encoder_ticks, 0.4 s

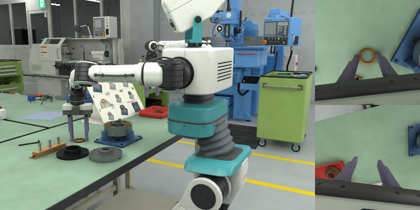R joints 117 55 -107 109 -74 90 -108, 424 -260 979, 0 0 -100, 35 94 0, 64. L joints 91 19 -107 62 -81 76 -18, 580 147 814, 0 0 -100, -86 -51 0, 57. Torso joints 323. Base. Camera -457 1191 1256, 49 -85 -20, -86 -50 0
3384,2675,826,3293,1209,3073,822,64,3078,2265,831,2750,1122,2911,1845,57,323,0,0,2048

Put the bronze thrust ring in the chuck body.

3384,2675,826,3294,1209,3073,822,65,3098,2271,839,2761,1129,2930,1848,47,323,0,0,2048
